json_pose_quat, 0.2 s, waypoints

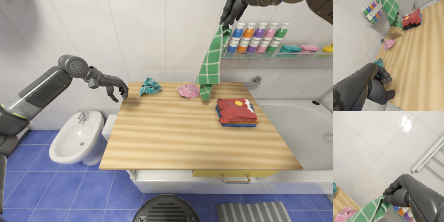R 613 -203 1264, 49 10 -87, 85 18 50, 0, tips 14 40 126, 23 52 126, 4 52 127, -12 47 122, -27 49 110. L 544 225 973, 0 0 -100, -65 76 0, 24, tips 15 -28 125, 21 -66 125, 4 -66 125, -12 -67 121, -28 -69 109. Base. Head 0 45. Camera 98 0 1372, 67 0 -74, 0 -100 0
{"right": {"position": [0.613, -0.203, 1.264], "rotation": [0.165, 0.609, 0.749, 0.200], "gripper": 0.000, "thumb": [0.014, 0.040, 0.126], "index": [0.023, 0.052, 0.126], "middle": [0.004, 0.052, 0.127], "ring": [-0.012, 0.047, 0.122], "little": [-0.027, 0.049, 0.110]}, "left": {"position": [0.544, 0.225, 0.973], "rotation": [0.000, 0.347, -0.938, 0.000], "gripper": 0.024, "thumb": [0.015, -0.028, 0.125], "index": [0.021, -0.066, 0.125], "middle": [0.004, -0.066, 0.125], "ring": [-0.012, -0.067, 0.121], "little": [-0.028, -0.069, 0.109]}, "base": [0.000, 0.000, 0.000], "head": [0.002, 0.784]}

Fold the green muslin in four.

{"right": {"position": [0.586, -0.169, 1.265], "rotation": [0.151, 0.567, 0.782, 0.212], "thumb": [0.016, 0.059, 0.120], "index": [0.020, 0.040, 0.122], "middle": [0.004, 0.046, 0.124]}, "left": {"thumb": [0.015, -0.027, 0.124], "index": [0.021, -0.066, 0.126], "middle": [0.004, -0.067, 0.125]}}
